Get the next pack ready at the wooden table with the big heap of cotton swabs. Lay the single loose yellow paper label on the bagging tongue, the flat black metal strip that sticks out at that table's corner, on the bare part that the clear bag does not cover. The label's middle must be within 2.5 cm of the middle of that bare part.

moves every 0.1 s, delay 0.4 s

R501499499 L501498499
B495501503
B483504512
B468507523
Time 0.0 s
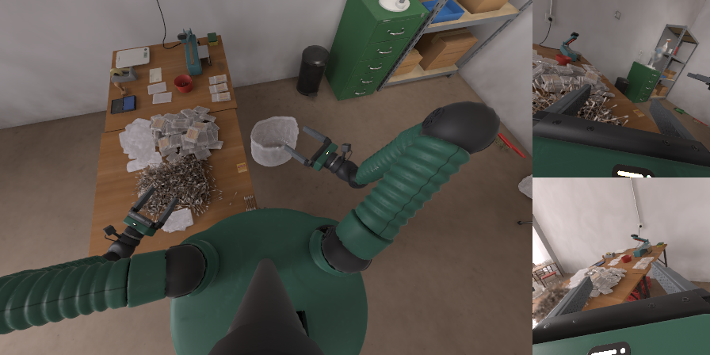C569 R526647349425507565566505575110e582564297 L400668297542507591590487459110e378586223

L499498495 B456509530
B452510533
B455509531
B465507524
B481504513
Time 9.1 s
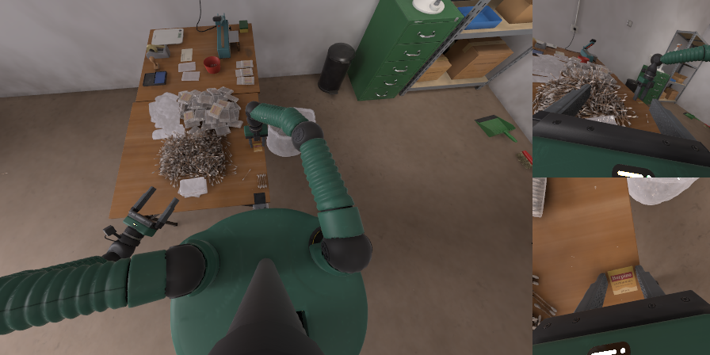C569 R486714379500600500599500514053e530612324 L400668297542507591590487459110e379586223

R502501499500500500497
hold
R502501499500500500497
hold
R501501499500500500497
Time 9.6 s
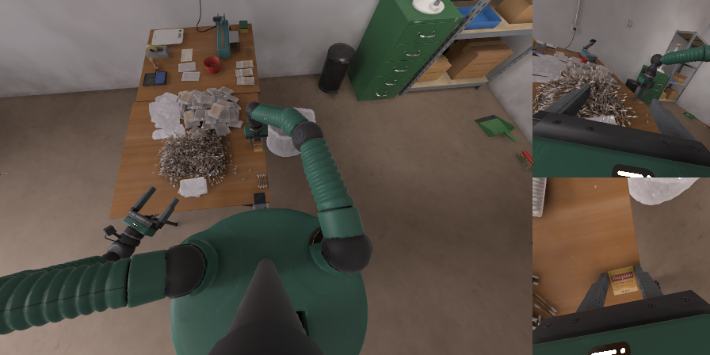C569 R486714380500600500599500514050e530612324 L400668297542507591590487459110e379586223

hold
R501501499500500500497
hold
R501501500500500500497
hold
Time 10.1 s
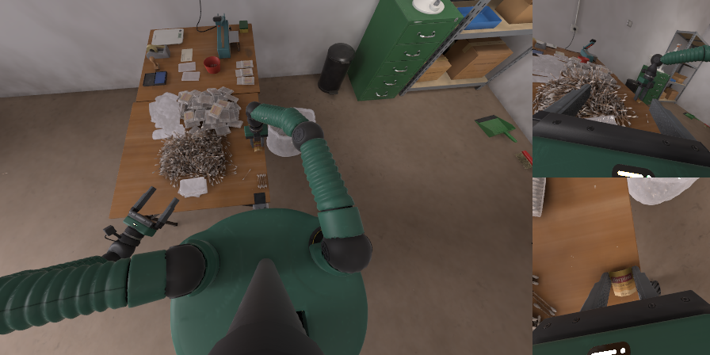C569 R487714380500600500599500514042e530612324 L400668297542507591590487459110e379586223

hold
hold
R501496500
R501489498500501500500e499489499
R501478492500502500503
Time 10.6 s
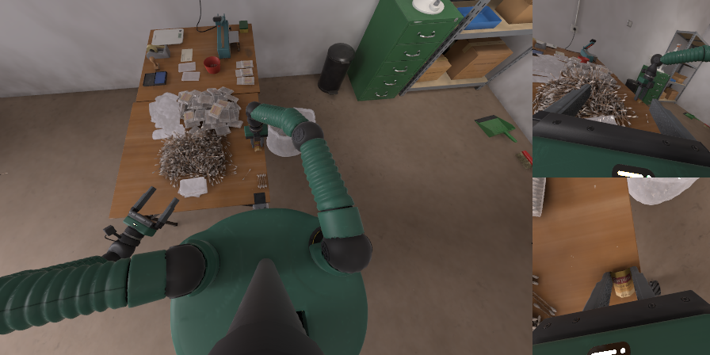C569 R487714380500600500599500514036e530612325 L400668297542507591590487459110e379586223

R501472486500503500500
R502479489500503500500
R502491495500501500497
hold
hold
hold
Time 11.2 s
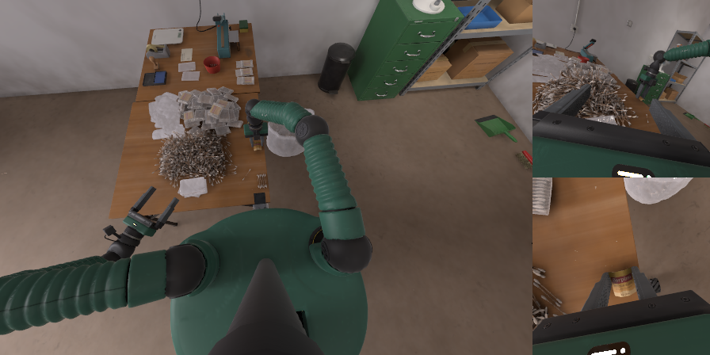C569 R487707377500600500599500512040e532603324 L400668297542507591590487459110e379586223

hold
hold
R501496487
R501495474
R502493461
R503493453
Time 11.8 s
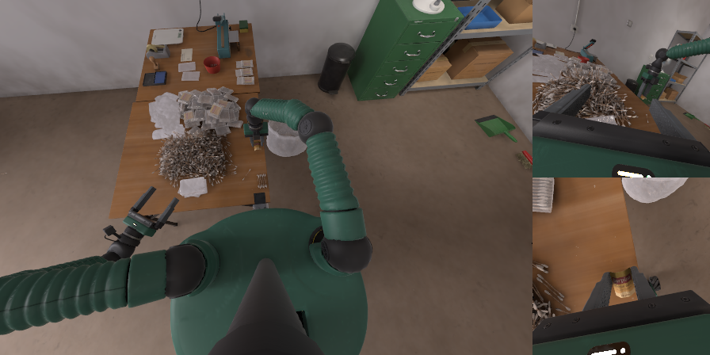C569 R487705376500600500599500511037e533601323 L400668297542507591590487459110e379586223

R504494449
R503495448
R502496447
R502497447
R503498448e490476485
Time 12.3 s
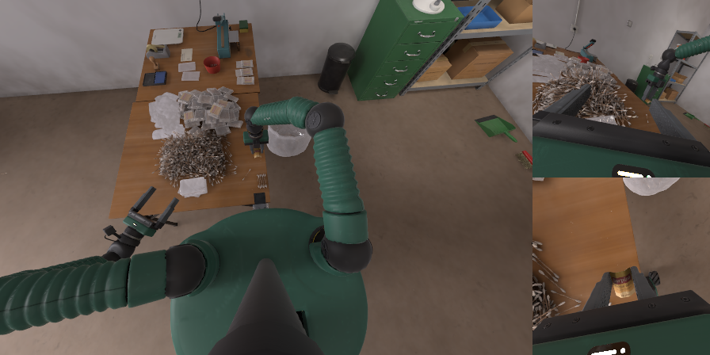C569 R488704361500600501599500511037e536589321 L400668297542507591590487459110e379586223

R503499448499501501500e487478484
R503501448e484481483
R503503449499500500500
R502508453
R502513460
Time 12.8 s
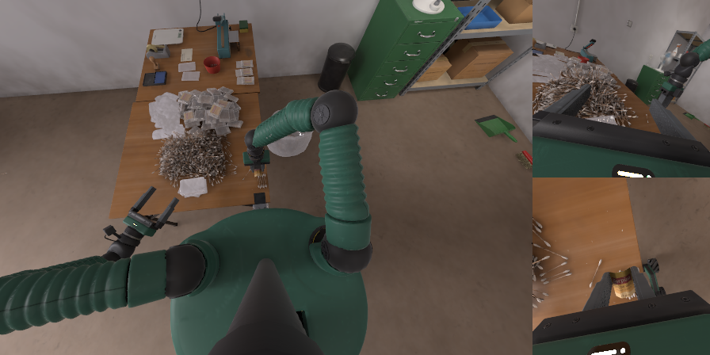C569 R489703335500600501599500511037e535574313 L400668297542507591590487459110e379586223

R501517474
R502518487
R501515495
R501510498
R501504500
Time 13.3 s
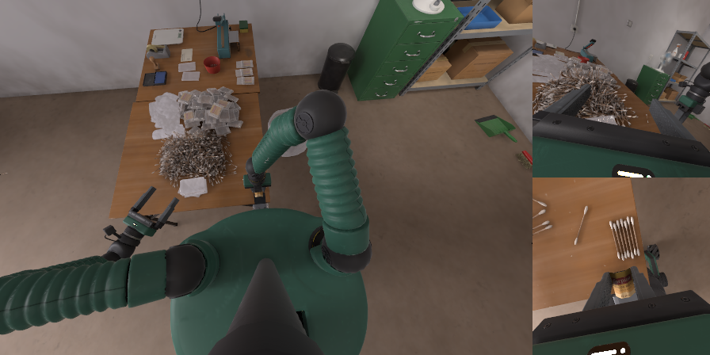C569 R490706311500600500599500510037e523567305 L400668297542507591590487459110e379586223

hold
hold
R501499499500500500517
hold
hold
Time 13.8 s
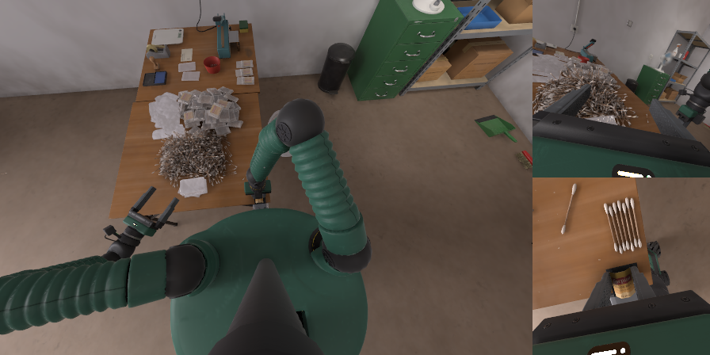C569 R490713307500600500599500510037e516571304 L400668297542507591590487459110e379586223

hold
hold
Re507502506
Re515506512
Re521509516
Re524511518
